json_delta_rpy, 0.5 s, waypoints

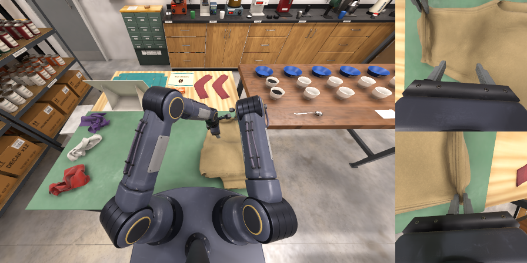R 686 -286 847, 36 10 -93, 93 9 36, 10. L 530 -129 904, 20 -33 -92, -98 -7 -19, 74. Base. Head 0 55. Camera 46 -1 1592, 57 0 -82, 0 -100 0

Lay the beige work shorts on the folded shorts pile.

{"right": {"position": {"x": 0.2, "y": -0.2, "z": -0.3}, "rotation": {"roll": -0.1, "pitch": 0.0, "yaw": 0.1}, "grip": 0.05}, "left": {"position": {"x": 100.9, "y": 14.0, "z": -30.5}, "rotation": {"roll": -0.2, "pitch": -0.1, "yaw": 0.1}, "grip": 0.62}, "base": {"forward": -0.1, "left": 0.1, "turn_left": 0.0}}
